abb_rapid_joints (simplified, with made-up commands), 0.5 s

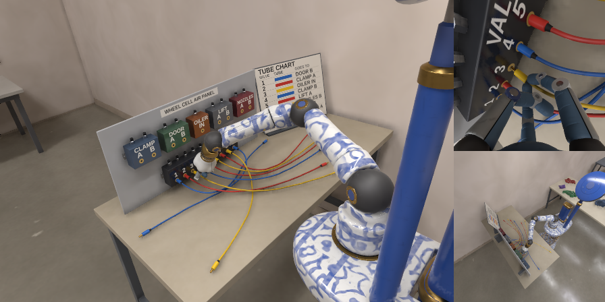R joints 32 73 68 85 78 -52 67, 730 47 66, 55 -4 -84, -83 7 -55, 15, tips 0 28 103, 9 -1 144, -9 0 144. Torso joints 576. Base. Camera -171 672 814, 65 -57 -51, -70 -71 -9
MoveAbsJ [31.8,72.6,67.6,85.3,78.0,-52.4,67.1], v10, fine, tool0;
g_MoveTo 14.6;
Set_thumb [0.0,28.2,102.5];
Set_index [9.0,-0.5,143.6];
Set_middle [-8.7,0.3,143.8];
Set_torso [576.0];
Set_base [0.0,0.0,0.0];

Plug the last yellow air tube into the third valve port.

MoveAbsJ [29.5,73.9,67.7,79.1,80.3,-52.5,62.5], v50, fine, tool0;
g_MoveTo 1.5;
Set_index [-5.7,-1.2,136.0];
Set_middle [5.7,-2.1,135.4];
Set_base [-0.1,-0.1,0.0];
